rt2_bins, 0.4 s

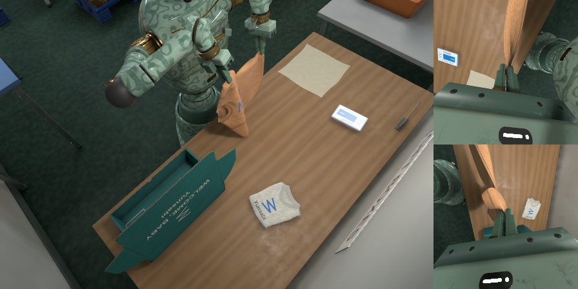R 407 -131 376, 34 19 -92, 91 17 37, 3. L 361 102 309, 21 -16 -97, -97 -16 -18, 4. Base. Camera 898 -588 1128, -39 29 -87, 71 70 -9

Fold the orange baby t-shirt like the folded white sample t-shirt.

0 103 130 142 140 120 105 255 128 133 142 127 117 103 241 128 128 128
